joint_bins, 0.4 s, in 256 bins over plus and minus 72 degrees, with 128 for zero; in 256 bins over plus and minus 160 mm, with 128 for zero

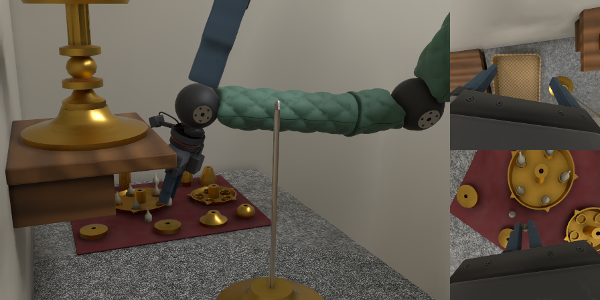R joints 13 25 -8 87 13 -81 40, 781 -471 818, 29 -19 -94, -55 -83 0, 14. L joints 51 33 -51 109 42 -102 41, 802 141 1155, 35 5 -93, -19 -97 -13, 110. Torso joints 916. Base. Camera 876 545 1205, -20 -94 -27, -98 21 0

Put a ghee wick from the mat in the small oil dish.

113 135 135 138 135 132 124 29 128 128 128 128 128 128 128 255 128 128 128 128
